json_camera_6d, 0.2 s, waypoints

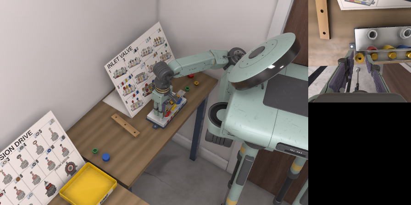R 33 38 1728, -2 67 75, 62 -58 53, 30. Base. Camera 2178, 2 -66 -75
{"arm": {"position": [0.033, 0.038, 1.728], "rotation": [-0.786, -0.471, 0.401, 0.618, -0.580, 0.531], "gripper": 0.030}, "base": [0.000, 0.000, 0.000]}

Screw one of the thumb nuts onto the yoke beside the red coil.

{"arm": {"position": [0.033, 0.038, 1.728], "rotation": [-0.992, -0.105, 0.071, 0.125, -0.739, 0.662], "gripper": 0.030}, "base": [0.000, 0.000, 0.000]}
